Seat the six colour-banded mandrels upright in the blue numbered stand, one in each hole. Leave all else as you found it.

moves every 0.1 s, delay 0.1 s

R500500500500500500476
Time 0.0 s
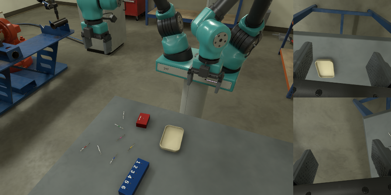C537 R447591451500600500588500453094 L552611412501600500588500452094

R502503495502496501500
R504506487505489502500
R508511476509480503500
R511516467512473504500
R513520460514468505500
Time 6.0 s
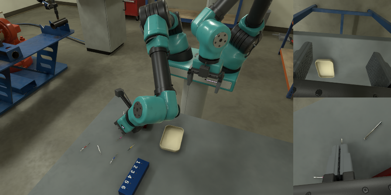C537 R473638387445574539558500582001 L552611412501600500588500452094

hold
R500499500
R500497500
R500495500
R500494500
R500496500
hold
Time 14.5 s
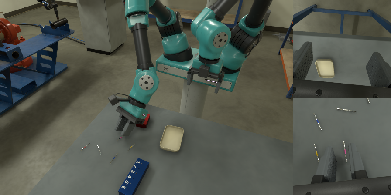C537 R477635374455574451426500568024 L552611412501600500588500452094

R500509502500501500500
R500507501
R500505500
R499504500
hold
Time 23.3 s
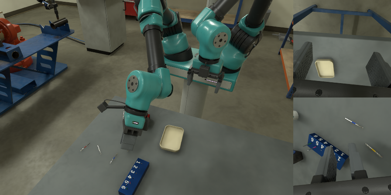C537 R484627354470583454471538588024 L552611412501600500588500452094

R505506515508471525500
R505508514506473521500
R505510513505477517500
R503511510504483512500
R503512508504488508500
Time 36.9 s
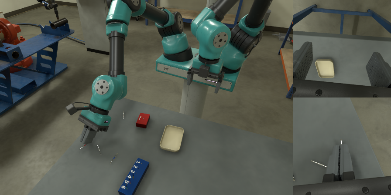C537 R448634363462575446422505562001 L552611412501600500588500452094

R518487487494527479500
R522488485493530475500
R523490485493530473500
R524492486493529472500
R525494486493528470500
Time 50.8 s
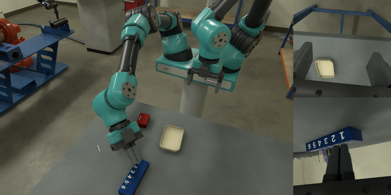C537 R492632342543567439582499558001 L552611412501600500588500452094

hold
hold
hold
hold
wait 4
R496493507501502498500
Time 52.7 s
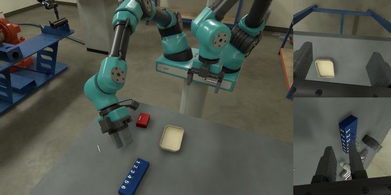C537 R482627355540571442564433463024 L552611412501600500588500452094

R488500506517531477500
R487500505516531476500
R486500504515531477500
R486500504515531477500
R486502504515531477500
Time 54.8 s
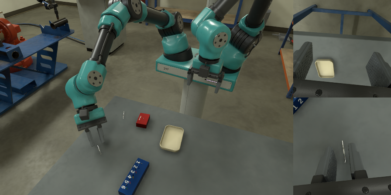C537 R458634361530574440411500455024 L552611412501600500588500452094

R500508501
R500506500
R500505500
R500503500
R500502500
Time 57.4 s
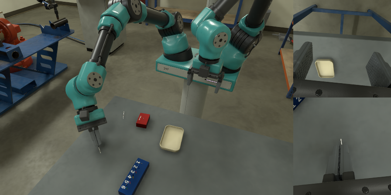C537 R459635361530574440412498453001 L552611412501600500588500452094

R511489497493484512500
R515489496490477517500
R518489496489472520500
R519490496488470522500
R519492496487468523500
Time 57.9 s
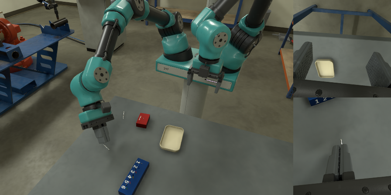C537 R467630360533573440446463425001 L552611412501600500588500452094

R518494497486468522500
R519495497486469522500
R518496497486469522500
R516497496485469523500
R514497496485470523500
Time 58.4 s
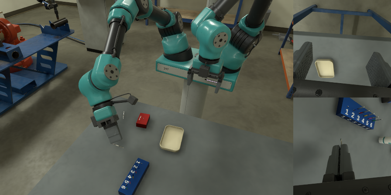C537 R477627358537572441516433428001 L552611412501600500588500452094

R515497495484470523500
R514498494484470522500
R513499494484470523500
R512498493484470523500
R511498492483471523500
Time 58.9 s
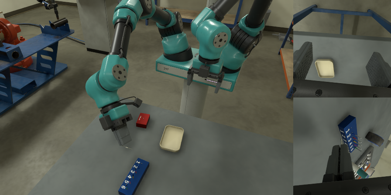C537 R484626355540570441575438477001 L552611412501600500588500452094

R511499491482471523500
R512499490482471523500
R512499490482471523500
R511500489483474522500
R509500490485478519500
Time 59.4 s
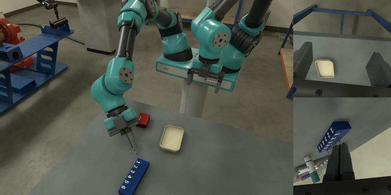C537 R491625350543568440590478538001 L552611412501600500588500452094

R509502491488482515500
R507504493491488510500
R505505496495493506500
R502503499
hold
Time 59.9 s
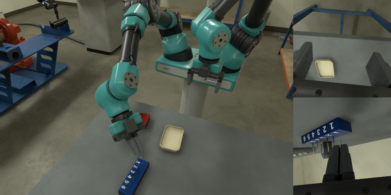C537 R494627347544567439582499558001 L552611412501600500588500452094

R500501500500500500500
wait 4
R500501499
R500503499
R500505500
R500504500
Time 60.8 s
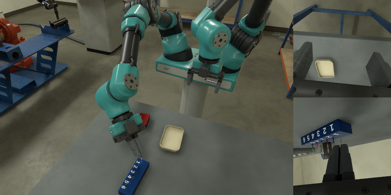C537 R494628346544567439582499558001 L552611412501600500588500452094

R500503500
R500503500
R500504500
R500504500
R500504500
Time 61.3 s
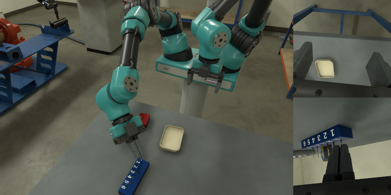C537 R494630346544567439582499558001 L552611412501600500588500452094

R500504500
R500504500
hold
R500501500
R500501500
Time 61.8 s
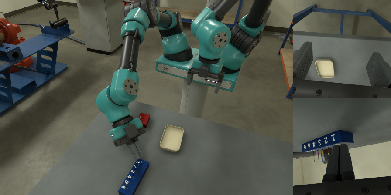C537 R494632346544567439582499558001 L552611412501600500588500452094

hold
hold
hold
R500500500500500500523
hold
hold
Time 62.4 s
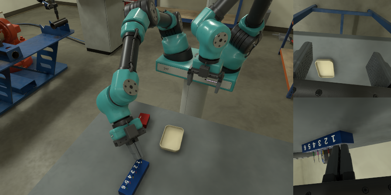C537 R494632346544567439582499558006 L552611412501600500588500452094

hold
hold
hold
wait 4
R495492506
R490484515
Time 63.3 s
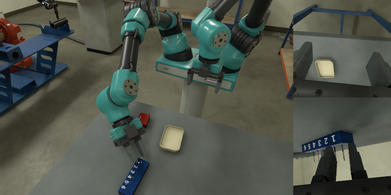C537 R493631347544567439582499558024 L552611412501600500588500452094

R482479525500499500500
R477480533
R475481535
R479485531
R483489525
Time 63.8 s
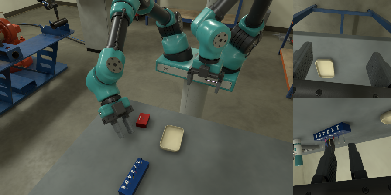C537 R482621363544566439581499558024 L552611412501600500588500452094

R488492518
R493496510
R496499504
hold
hold
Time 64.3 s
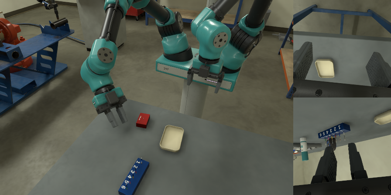C537 R478618369544567440581499559024 L552611412501600500588500452094

hold
hold
hold
hold
hold
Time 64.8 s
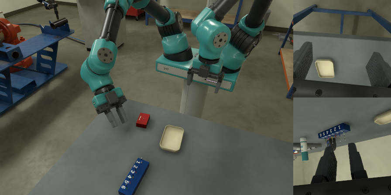C537 R478618369544567440581499559024 L552611412501600500588500452094

hold
hold
hold
hold
hold
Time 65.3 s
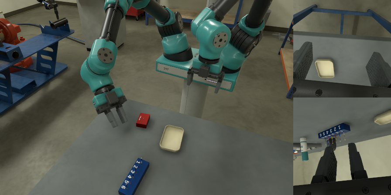C537 R478618369544567440581499559024 L552611412501600500588500452094

done
